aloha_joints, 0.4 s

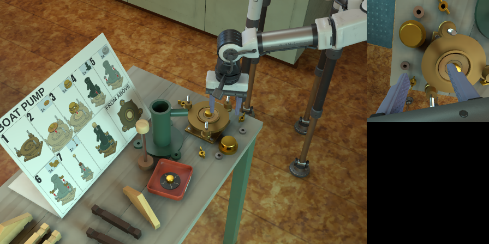R joints -38 101 98 116 84 78 -85, 661 -143 862, 1 1 -100, 16 -99 -1, 60. Torso joints 615. Camera 1557 1 1787, -65 -19 -74, -29 96 0
[-0.660, 1.760, 1.718, 2.017, 1.469, 1.366, -1.491, 0.55, 0.615]

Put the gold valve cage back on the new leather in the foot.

[-0.677, 1.734, 1.746, 1.879, 1.475, 1.364, -1.336, 0.55, 0.615]
